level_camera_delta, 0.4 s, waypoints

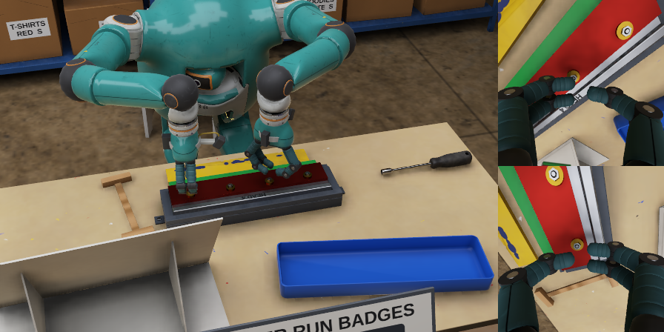R -135 931 1086, 1 100 0, 1 0 -100, 14, tips 0 -16 130, 12 15 131, -12 15 131. L 48 931 1124, 1 100 0, 84 0 -54, 14, tips 0 16 129, 12 -15 130, -12 -15 131. Base. Camera 1021, 0 63 78, 100 1 0

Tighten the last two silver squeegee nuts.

R492500498499425500501t500500501i500500500m500500500 L494500498499426500501t500501500i500500500m500500501 B500500500
